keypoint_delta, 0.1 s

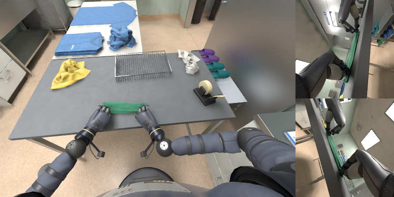R -30 574 326, -9 55 83, -68 -64 35, 0, tips 11 40 124, 17 48 125, 4 48 126, -13 47 122, -28 50 110. L -211 574 326, -7 54 84, -73 55 -41, 0, tips 13 -38 125, 20 -49 125, 3 -47 126, -12 -47 122, -28 -49 109. Base. Head -6 54. Camera 1437, 0 81 58, 100 0 0

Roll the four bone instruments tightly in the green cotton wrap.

R500505501500494505500493505t506521492i502488495m500494496r500500500l500501500 L500505503498494504498494503t503475490i499510495m501507496r500499500l500499500 B500500500 E499500
